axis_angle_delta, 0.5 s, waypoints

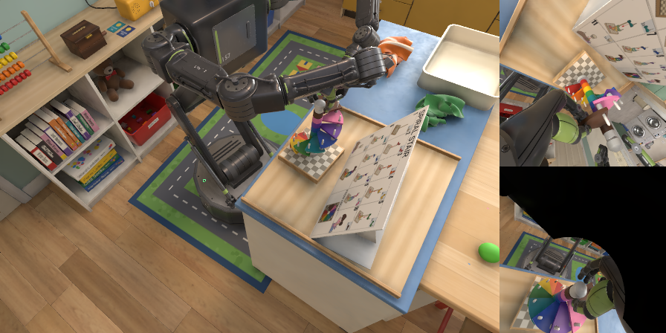R 419 39 1037, 0 0 -100, -99 14 0, 38, tips 15 21 124, 24 73 125, 6 74 125, -10 40 66, -22 39 60. L 396 102 985, 4 -100 0, 0 0 100, 2, tips 15 -35 125, 24 -51 126, 6 -53 124, -10 -42 56, -22 -42 51. Base. Camera 786 -518 1713, -43 33 -84, 67 74 -6

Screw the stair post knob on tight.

right position: 0.1 0.1 0.0; rotation: -0.73 -0.58 -0.35 0.2; gripper: 0.9; thumb: 0.2 2.6 -0.7; index: -0.2 -1.6 -0.3; middle: 0.0 -1.6 -0.4; ring: 0.0 0.0 -0.2; little: 0.1 0.0 -0.2
left position: 0.0 0.0 0.0; rotation: -0.21 -0.98 0.02 0.1; gripper: 0.0; thumb: 0.2 -1.8 -0.6; index: -0.2 0.7 -0.3; middle: -0.1 0.4 -0.2; ring: 0.0 0.0 0.0; little: 0.1 0.0 0.0
